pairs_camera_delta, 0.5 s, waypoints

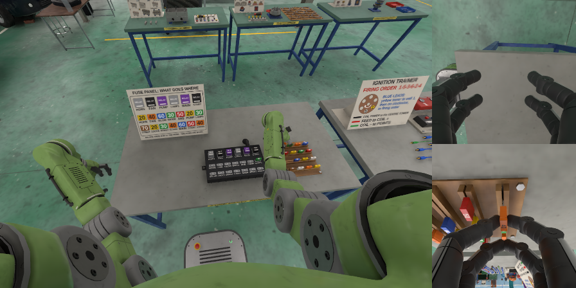R 401 -10 903, 57 40 72, -12 -83 55, 2, tips 18 -9 146, 18 9 146, -18 5 145, -18 -5 145. L -505 170 705, 0 56 83, -13 -82 55, 60, tips 19 38 147, 18 -38 147, -18 -37 147, -18 38 146. Base. Head -7 56. Camera 810, 0 -56 -83

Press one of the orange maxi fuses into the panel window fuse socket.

R: position x=-49 y=+11 z=-71 rotation rx=-0.1 ry=+0.1 rz=+0.0 grip=-1 thumb thumb_x=+0 thumb_y=+24 thumb_z=-14 index index_x=+0 index_y=-35 index_z=-23 middle middle_x=+0 middle_y=-30 middle_z=-22 ring ring_x=+0 ring_y=+31 ring_z=-22 | L: position x=+0 y=+0 z=+0 rotation rx=-0.2 ry=-0.2 rz=+0.0 grip=+1 thumb thumb_x=+0 thumb_y=+1 thumb_z=+0 index index_x=+0 index_y=-1 index_z=+0 middle middle_x=+0 middle_y=+0 middle_z=+0 ring ring_x=+0 ring_y=+0 ring_z=+0 | base forward=+0 left=+0 turn_left=+0.0
